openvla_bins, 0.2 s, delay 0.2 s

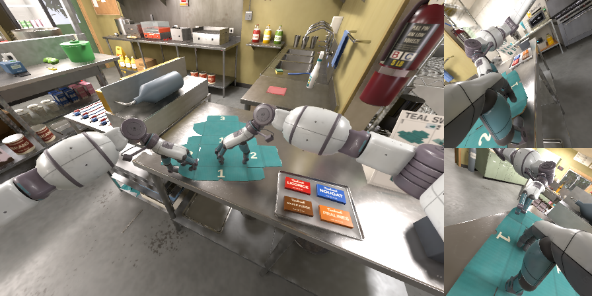R 49 57 727, -1 77 64, -100 -3 2, 82, tips 21 5 153, 30 108 155, 6 107 153. L -159 98 685, 23 73 65, -97 15 17, 24, tips 24 -28 134, 25 -90 136, 8 -54 93. Base. Head 0 42. Camera 550, 0 -74 -67

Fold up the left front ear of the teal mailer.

128 128 128 128 128 128 172 128 128 128 128 128 128 128 128 128 128 128 128 128 128 128 53 128 129 128 128 128 128 128 128 128 128 128 128 128 128
